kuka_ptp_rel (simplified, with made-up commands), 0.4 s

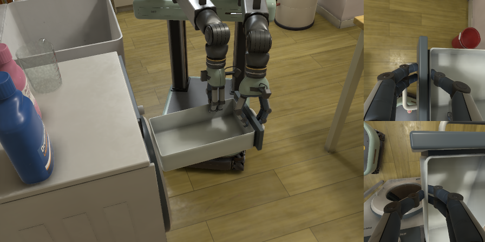R joints -26 89 203 -6 -80 1, 658 94 819, 19 -3 -98, 89 43 16, 0, tips 0 -6 144, 12 7 146, -12 7 146. L joints 4 89 182 2 -70 109, 731 215 830, 33 -1 -94, 38 -91 14, 17, tips 0 16 145, 12 -18 146, -12 -18 146. Torso joints 562. Camera 1557 167 1596, -72 -15 -68, -15 99 -5

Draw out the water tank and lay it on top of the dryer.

R: PTP_REL {A1 0.25, A2 7.12, A3 -5.6, A4 0.10, A5 -7.07, A6 -1.00}
R: GRIP(0.3)
L: PTP_REL {A1 -0.70, A2 7.41, A3 -3.6, A4 -0.31, A5 -7.38, A6 1.06}
L: GRIP(2.4)
